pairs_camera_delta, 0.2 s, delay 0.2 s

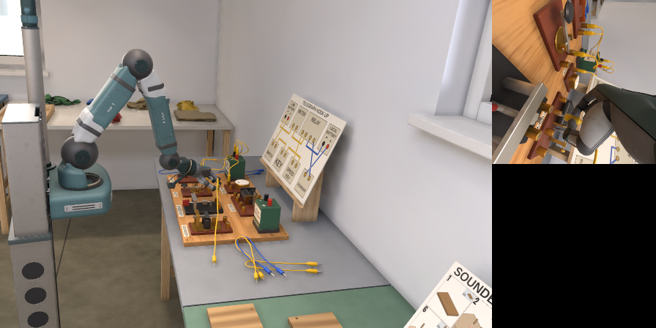R -100 94 1696, 76 66 2, 25 -32 91, 0, tips 19 35 106, 19 56 108, 6 45 63. Base. Camera 755, 7 -94 -33

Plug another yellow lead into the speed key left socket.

position x=-1 y=+0 z=+4 rotation rx=+0.2 ry=-0.2 rz=+0.0 grip=-1 thumb thumb_x=+3 thumb_y=+23 thumb_z=-16 index index_x=+5 index_y=-22 index_z=-17 middle middle_x=+0 middle_y=-1 middle_z=+1 | base forward=+0 left=+0 turn_left=+0.0
